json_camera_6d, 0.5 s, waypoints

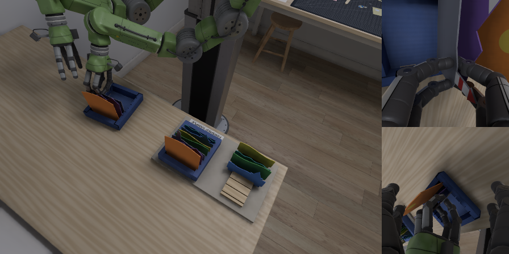R -428 -205 830, 7 87 48, -30 -44 85, 126, tips 19 -74 147, 18 74 147, -18 74 147, -18 -74 147. L -351 -136 885, -21 82 53, -35 44 -83, 0, tips 18 17 147, 18 4 139, -18 3 141, -18 17 146. Base. Camera 1574, 6 -56 -82
{"right": {"position": [-0.428, -0.205, 0.830], "rotation": [-0.952, 0.202, -0.229, -0.297, -0.443, 0.846], "gripper": 0.126, "thumb": [0.019, -0.074, 0.147], "index": [0.018, 0.074, 0.147], "middle": [-0.018, 0.074, 0.147], "ring": [-0.018, -0.074, 0.147]}, "left": {"position": [-0.351, -0.136, 0.885], "rotation": [0.912, 0.363, -0.194, -0.351, 0.442, -0.825], "gripper": 0.000, "thumb": [0.018, 0.017, 0.147], "index": [0.018, 0.004, 0.139], "middle": [-0.018, 0.003, 0.141], "ring": [-0.018, 0.017, 0.146]}, "base": [0.000, 0.000, 0.000]}

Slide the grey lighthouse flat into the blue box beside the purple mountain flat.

{"right": {"position": [-0.428, -0.205, 0.830], "rotation": [-0.952, 0.201, -0.230, -0.298, -0.444, 0.845], "gripper": 0.126, "thumb": [0.019, -0.074, 0.147], "index": [0.018, 0.074, 0.147], "middle": [-0.018, 0.074, 0.147], "ring": [-0.018, -0.075, 0.147]}, "left": {"position": [-0.351, -0.134, 0.888], "rotation": [0.911, 0.364, -0.192, -0.351, 0.443, -0.825], "gripper": 0.001, "thumb": [0.020, 0.013, 0.144], "index": [0.018, 0.006, 0.139], "middle": [-0.018, 0.005, 0.139], "ring": [-0.018, 0.014, 0.147]}, "base": [0.000, 0.000, 0.000]}
